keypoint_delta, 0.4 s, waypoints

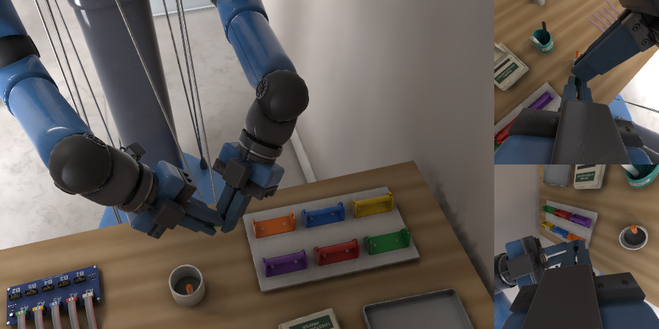R -65 655 367, 68 73 3, -61 59 -53, 9. L -44 685 385, -40 76 -51, -78 1 62, 9. Camera 833, -1 81 59, 100 1 0

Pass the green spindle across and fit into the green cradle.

R500500501509491506490509490 L500500500507500494494500505
